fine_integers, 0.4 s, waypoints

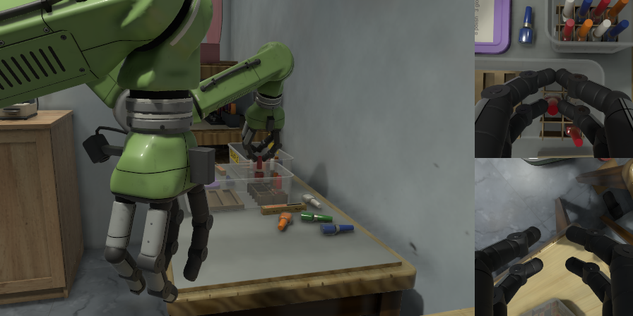R 389 -58 134, -1 0 -100, 17 99 0, 24, tips 18 -20 147, 18 20 147, -18 20 146, -18 -20 146. L 380 555 127, -19 40 -90, 90 44 0, 0, tips 18 8 146, 18 -5 146, -18 -13 147, -18 11 147. Base. Camera 533 -370 337, -21 95 -23, 97 22 1
38899,-5785,13430,-2646,-31251,5,2387,1842,-2011,14681,1842,1975,14651,-1842,1996,14633,-1842,-1996,14634,38027,55536,12746,-14485,-23176,-3409,0,1842,777,14607,1842,-526,14606,-1842,-1272,14667,-1842,1135,14657,0,0,0

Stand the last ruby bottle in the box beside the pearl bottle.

38914,-5794,13422,-2646,-31250,-1,2434,1842,-2021,14679,1842,2017,14697,-1842,2031,14643,-1842,-2031,14644,37986,55525,11380,-14436,-23583,-3474,0,1842,514,14479,1842,-170,14464,-1842,-724,14454,-1842,597,14448,8,4,-1
